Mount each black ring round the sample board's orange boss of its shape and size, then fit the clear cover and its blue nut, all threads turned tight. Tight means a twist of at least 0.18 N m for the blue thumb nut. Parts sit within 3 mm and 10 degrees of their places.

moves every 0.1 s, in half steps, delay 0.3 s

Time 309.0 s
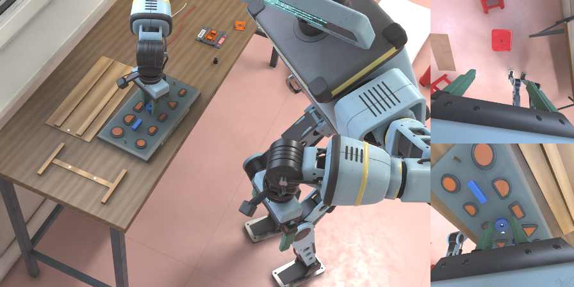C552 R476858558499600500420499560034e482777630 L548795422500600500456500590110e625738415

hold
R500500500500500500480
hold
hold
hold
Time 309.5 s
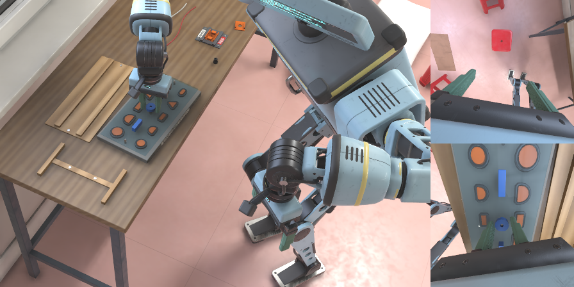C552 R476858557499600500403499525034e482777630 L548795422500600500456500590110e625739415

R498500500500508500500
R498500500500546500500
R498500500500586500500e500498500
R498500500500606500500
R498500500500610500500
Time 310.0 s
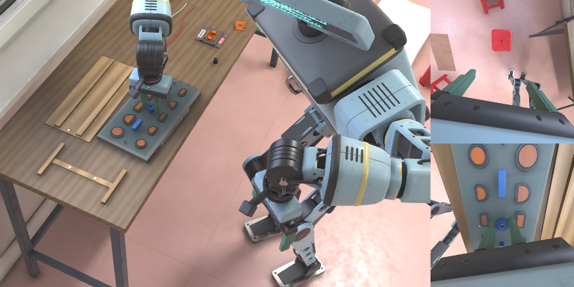C552 R476858557499600500405499532027e482778630 L548795422500600500456500590110e625739415

R498500500500610500500e500502500
R498500500500610500500
R498500500500610500500
R498500500500610500500e500502502
R498500500500610500500
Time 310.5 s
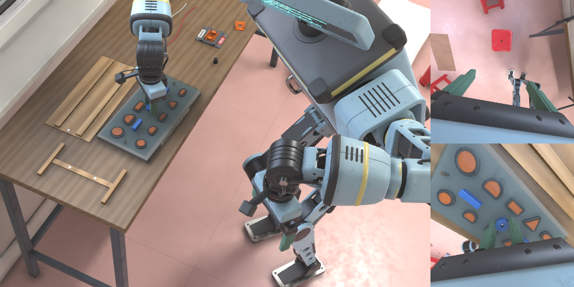C552 R476858557499600500474500597027e482778630 L548795422500600500456500590110e625739415

R498498500500608500500
R498498500500608500500e500500500
R498498500500610500500
R498498500500610500500
R498498502500608500500
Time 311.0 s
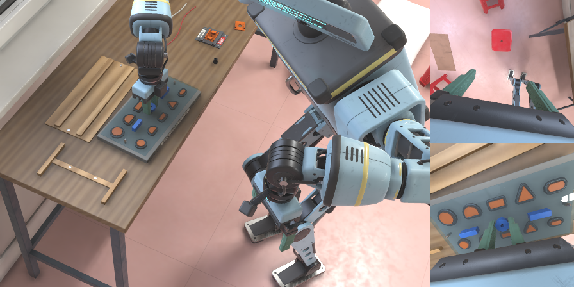C552 R476858557499600500561500579027e482779630 L548795422500600501456500590110e625739415

R498498502500610500500e502502504
R498498500500610500500
R498498500500608500500
R500498500500608500500e500502502
R500498500500608500500
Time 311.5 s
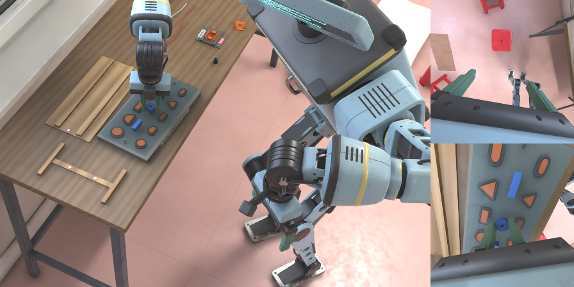C552 R476858557499600500599501488027e482781631 L548795422500600500456500590110e625738415

R500498500500610500500
R500498500500608500500e500500500
R500498500500608500500
R500498500500608500500
R500498500500610500500e500500500
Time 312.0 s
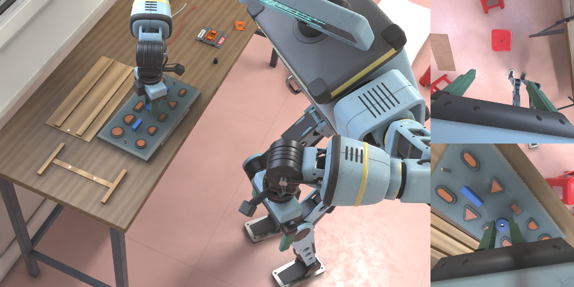C552 R476858557499600500541500409027e483782631 L548795422500600501456500590110e625739415

R500498500500608500500
R500498500500608500500
R500498500500608500500
R500498500500602500500e500500498
R500498500500564500500
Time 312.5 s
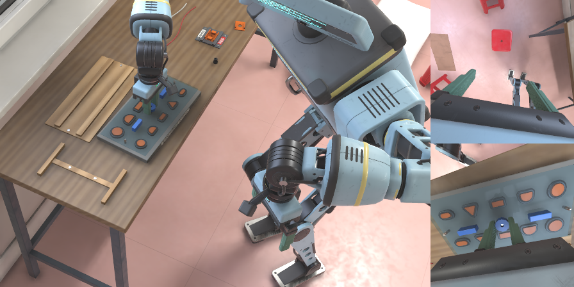C552 R476858557499600500444499417027e483783632 L548795422500600500456500590110e625739415

hold
R500498500500504500500
hold
hold
hold
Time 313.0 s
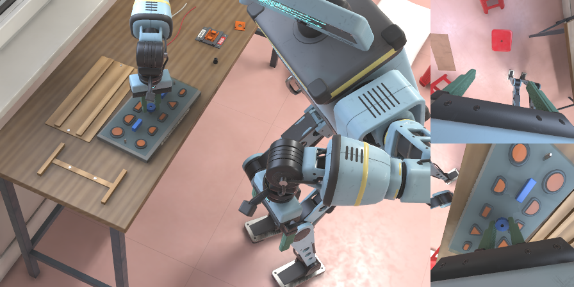C552 R476858557499600500404499472027e483783632 L548795422500600500456500590110e625739415

hold
R498496500
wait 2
R498496500500500500510
R498496500500500500507
hold
R502500502
R502500502500474500500
R500500500500432500500
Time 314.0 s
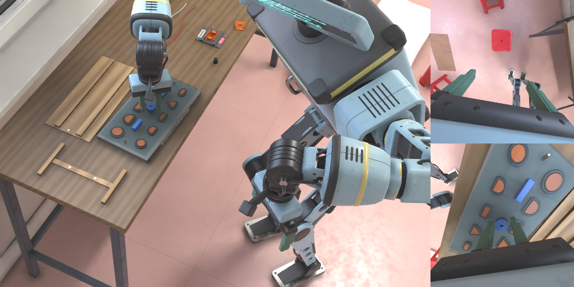C552 R476858557499600499404499473033e483783632 L548795422500600500456500590110e625739415

R500500500500402500500
R500500500500392500500e500494498
R500500500500392500500
R500500500500392500500
R502502500500392500500e498494494
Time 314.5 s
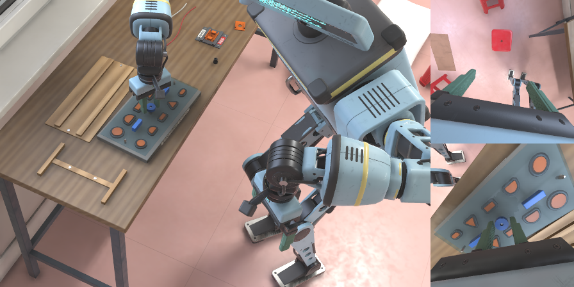C552 R476858558499600499431499427034e483783632 L548795422500600500456500590110e625739415

R500500500500392500500
R500500500500390500500
R500498500500390500500e500494500
R500500500500392500500
R500500500500392500500e500494500
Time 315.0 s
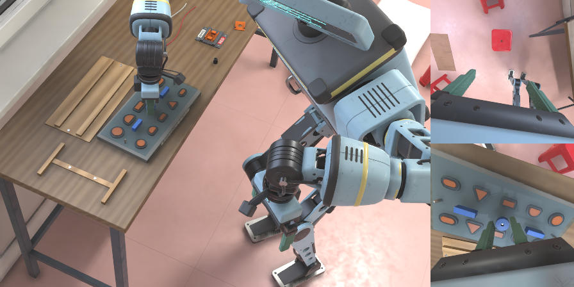C552 R476858558499600500527500404034e483782631 L548795422500600501456500590110e625739415

R500502500500390500500
R500500500500390500500e498490496
R500500500500392500500
R500498500500392500500
R500498500500392500500
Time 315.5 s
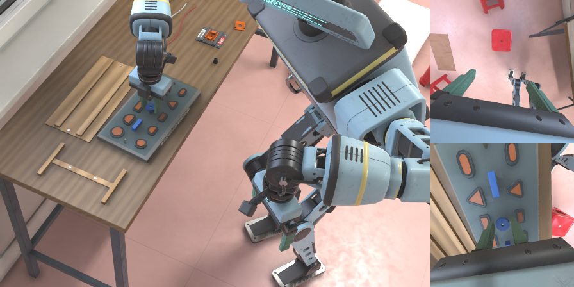C552 R476858557499600500593501464034e483781631 L548795422500600500456500590110e625738415

R500502500500392500500e500496500
R500500500500392500500
R500500500500392500500e500492500
R500500500500392498500
R498500500500392500500
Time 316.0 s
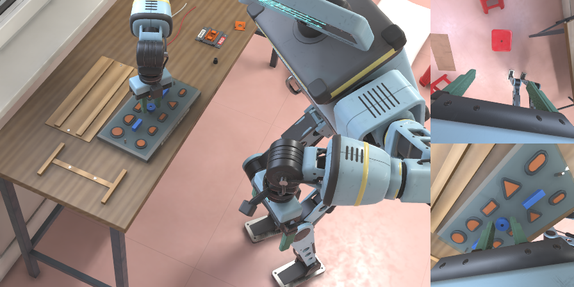C552 R476858558499600500579501561034e482780631 L548795422500600500456500590110e625739415

R500500500500392500500e500494500
R500500500500390500500
R500500500500390500500
R500500500500392500500e500494498
R500500500500392500500
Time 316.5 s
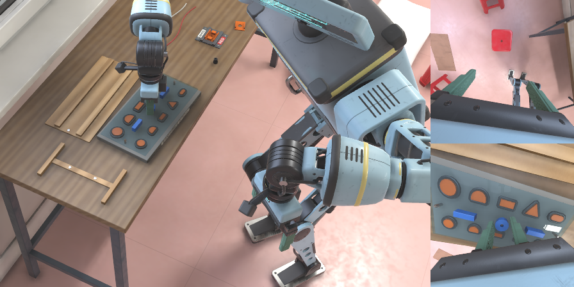C552 R476858558499600500479500598034e482778630 L548795422500600500456500590110e625738415

R500500498500392500500
R500502500500416500500
R500498500500460500500e498492498
hold
hold
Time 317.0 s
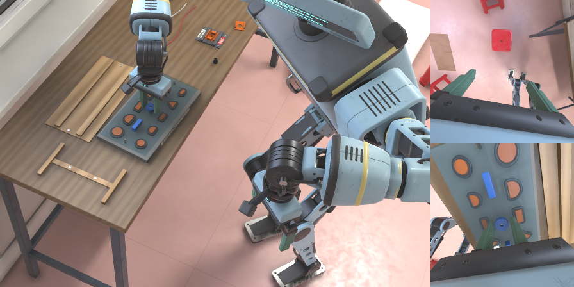C552 R476858558499600500409499542034e482778630 L548795422500600500456500590110e625738415

R498498500500502500480
hold
R500502500500500500500
hold
R498500500500524502500
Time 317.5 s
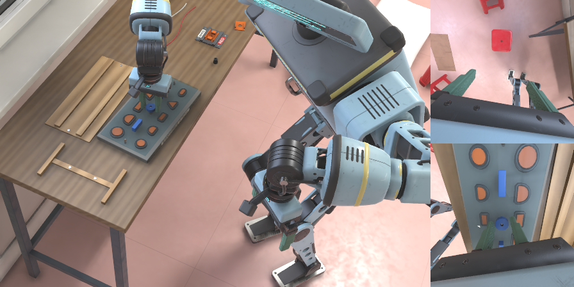C552 R476858558499600500403499525033e482777630 L548795422500600500456500590110e625740416

R498500500500568502500
R498500500500598500500
R498500500500608500500e500500496
R498500500502610500500
R498500500502608500500
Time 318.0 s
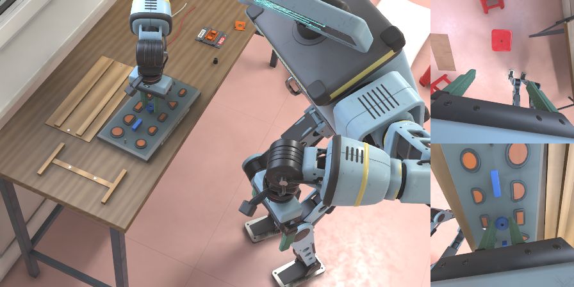C552 R476858558499600499412500547026e482777630 L548795422500600500456500590110e625740416

R498500500500608502500
R498500502500608502500e500500498
R498500502502610500500
R498500502502610500500
R498500502500608500500
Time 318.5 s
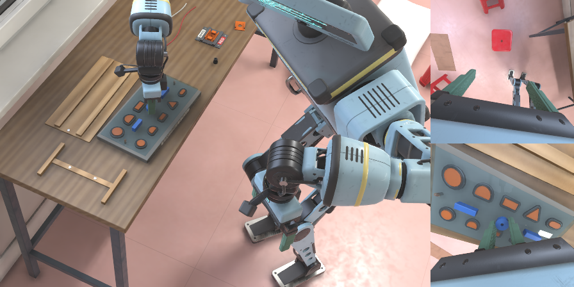C552 R476858557499600499494500600026e482779631 L548795422500600500456500590110e625739415

R498500502502608500500e500500500
R498500502502610500500
R498500502502608500500
R498500502500608500500e500500498
R498500502500608500500
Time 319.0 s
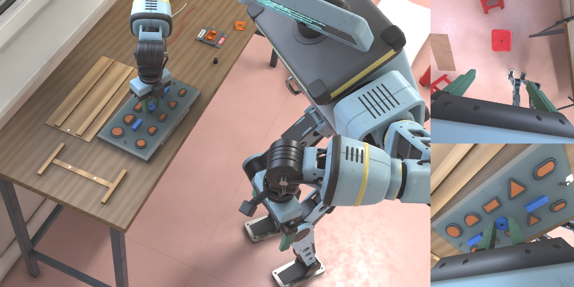C552 R476858557499600500582501557026e482779631 L548795422500600500456500590110e625739415

R498500502500610500500
R498500502500608500500
R500500502500608500500e500500500
R500500502500610500500
R500500502500608498500
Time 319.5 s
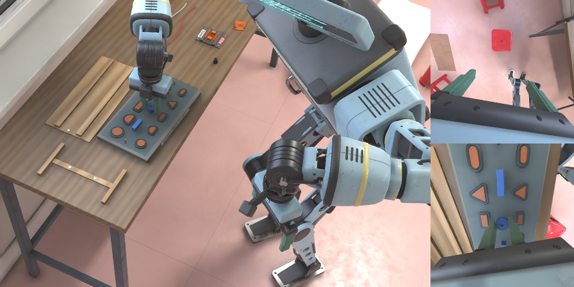C552 R476858557499600500591501459026e483781631 L548795422500600500456500590110e625739415

R500500502500608498500
R500500502500610500500e502504504
R500500502500610500500
R500500500500608500500e500500502
R500500500500608500500
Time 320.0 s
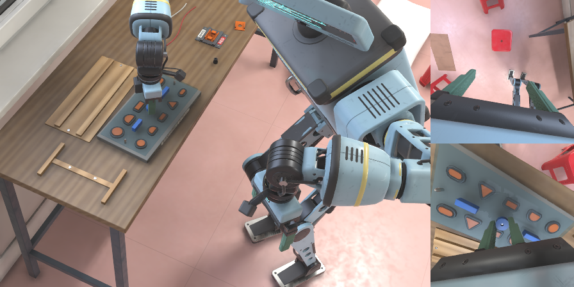C552 R476858557499600500502500400026e483782632 L548795422500600501456500590110e625739415

R500500500500610500500
R500500500500610500500e500500500
R500500500500584500500
R500500500500540500500
hold
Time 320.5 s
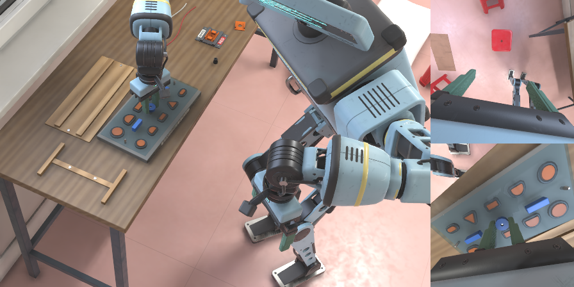C552 R476858558499600500421499438026e483784632 L548795422500600501456500590110e625739415

hold
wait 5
R498502500500500500510
R498502500500500500508
R500500500
hold
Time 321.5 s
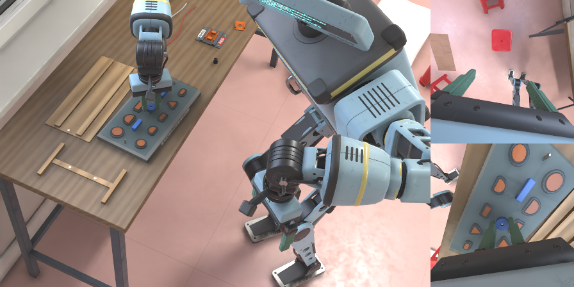C552 R476858558499600500404499472026e483783632 L548795422500600500456500590110e625739415

R500500500500476500500
R500500500500432500500
R500500500500402500500
R500500500500394500500e500494500
R500500500500392500500
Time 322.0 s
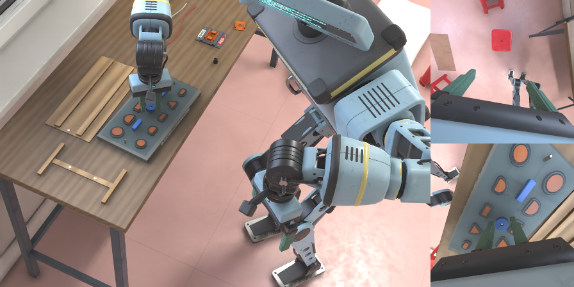C552 R476858558499600500409499459034e483783632 L548795422500600500456500590110e625739415

R500500500500390500500e498488494
R500502500500390500500
R500498500500392500500
R500498500500392500500
R500500500500392500500e500496502
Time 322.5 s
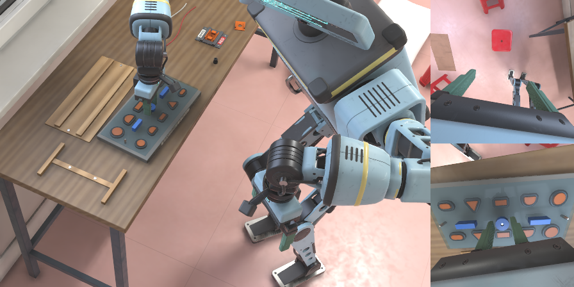C552 R476858558499600500487500401034e483782631 L548795422500600500456500590110e625739415

R500500500500394500500
R500500500500392500500e500494500
R500502500500392500500
R500500500500392500500e500494500
R500500500500392500500
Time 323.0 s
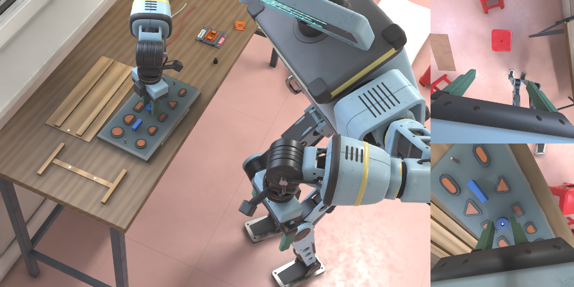C552 R476858557499600500571501429034e483781631 L548795422500600500456500590110e625739415

R500500500500392500500e498488496
R500502500500392498500
R500498500500392498500
R500498500500392500500
R500502502500390500500e500494496
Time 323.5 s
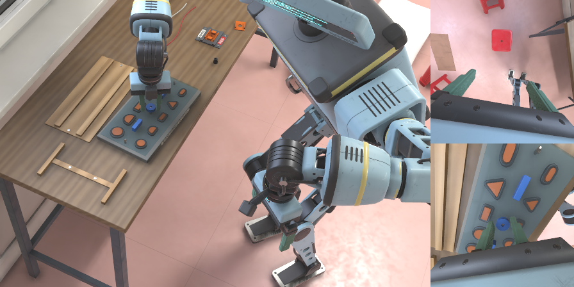C552 R476858558499600500597501524034e482779630 L548795422500600500456500590110e625739415

R500500500500392500500
R500500498500392500500
R502502500500392500500e500498500
R500498500500390500500
R498498500500390500500e500494500
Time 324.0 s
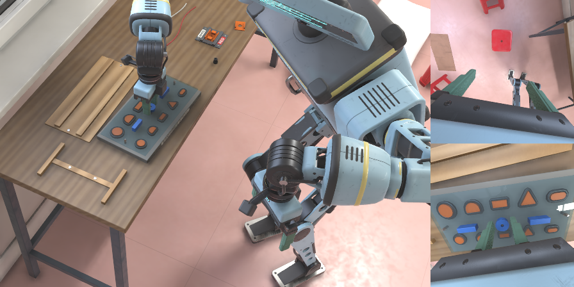C552 R476858558499600500521500598034e482779630 L548795422500600500456500590110e625739415

R500500500500392500500
R500500500500392500500e500496500
R500500500500392500500
R500500500500416500500e500494498
R500500500500460500500
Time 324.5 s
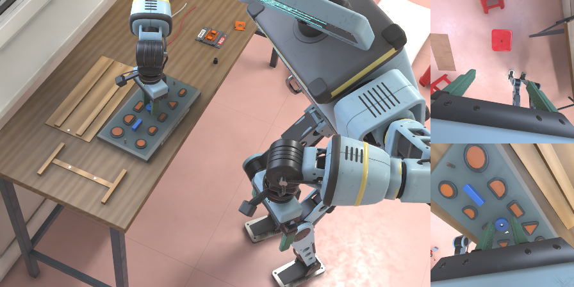C552 R476858558499600500434499575034e482778630 L548795422500600500456500590110e625739415

hold
hold
R500500500500500500480
hold
hold
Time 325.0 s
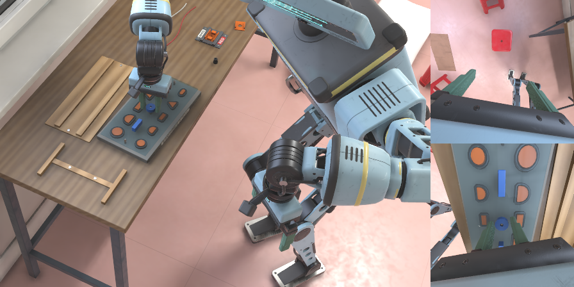C552 R476858558499600499403499526034e482777630 L548795422500600500456500590110e625738415

hold
R498500500500526500500
R498500500500568500500
R498500500500598500500e500502502
R498500500500608500500
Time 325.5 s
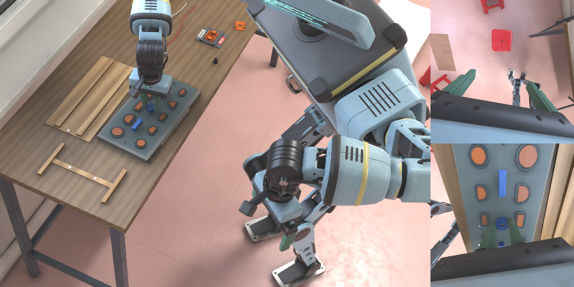C552 R476858557499600499404499528025e482777630 L548795422500600500456500590110e625738415

R498500500500610500500
R498500500500610500500e500500500
R498500500500610500500
R498500500500610500500
R498500500500610500500e500504502
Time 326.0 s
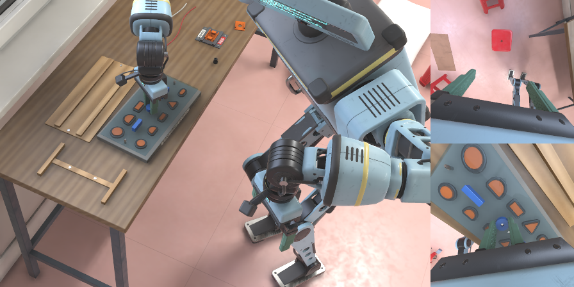C552 R476858557499600499455500589025e482778630 L548795422500600500456500590110e625739415

R498500502500610500500
R498500502500610500500e500500498
R498500502500610500500
R498500502500608500500
R498500502500608500500e500502500
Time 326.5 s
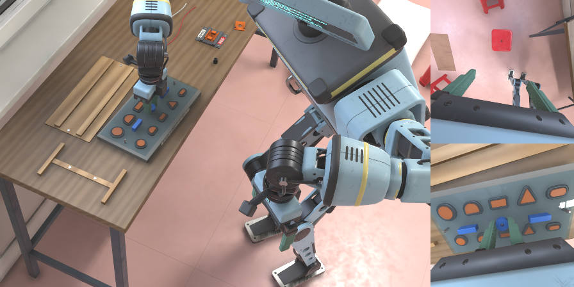C552 R476858557499600500553501585025e482779630 L548795422500600501456500590110e625739415

R498500502500610500500
R498500502500610500500
R498500502500610500500
R498500502500608500500e502502504
R498500502500608500500
